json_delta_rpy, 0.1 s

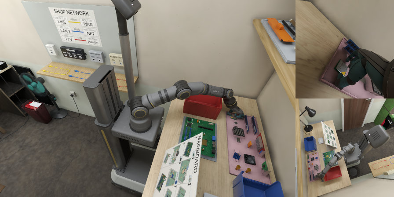R 646 258 11, 0 0 -100, 99 -16 0, 27, tips 13 12 92, 13 66 92, 5 36 62. Base. Camera 313 -545 839, -25 68 -69, 95 32 -3

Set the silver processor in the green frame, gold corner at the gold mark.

{"arm": {"position": {"x": 0.8, "y": 0.0, "z": -1.9}, "grip": 0.38}}
